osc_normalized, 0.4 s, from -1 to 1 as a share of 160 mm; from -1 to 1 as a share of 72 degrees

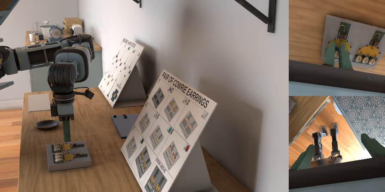R 290 -199 252, 0 0 -100, 0 -100 0, 110. L 412 126 54, 0 1 -100, 48 -88 -1, 11. Base. Camera 983 -1059 530, -24 94 -26, 97 25 -2

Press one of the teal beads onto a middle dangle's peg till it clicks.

[0.000, 0.000, 0.000, 0.000, 0.000, 0.000, -1.00, -0.020, -0.068, -0.023, -0.001, -0.003, 0.005, 1.00, 0.000, 0.000, 0.000]
